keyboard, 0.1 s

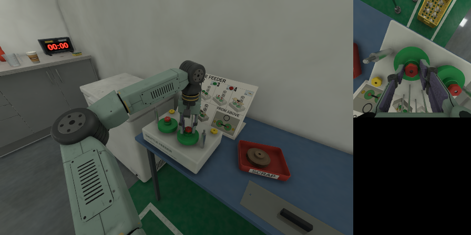R 50 407 471, 0 100 -1, -98 0 21, 36. Base. Camera 513, 0 59 80, 100 0 0

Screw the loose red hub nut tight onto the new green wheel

> q13 z4
